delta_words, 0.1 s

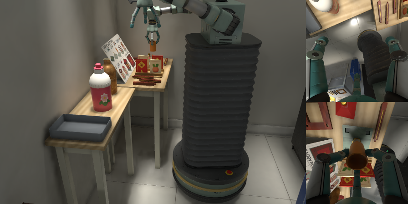R -11 531 2132, 0 100 0, 82 0 -58, 45, tips 0 -30 146, 27 15 146, -26 15 146. L -45 262 1468, 0 100 0, -2 0 100, 142, tips 0 82 147, 71 -41 147, -71 -41 147. Base. Camera 1465, -1 45 89, 100 2 0

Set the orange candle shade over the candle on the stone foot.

R left 3 down 14 near 7 ccw 6 close 15t500515495i481490492m518489492 L right 0 tipaway 0 B500500500
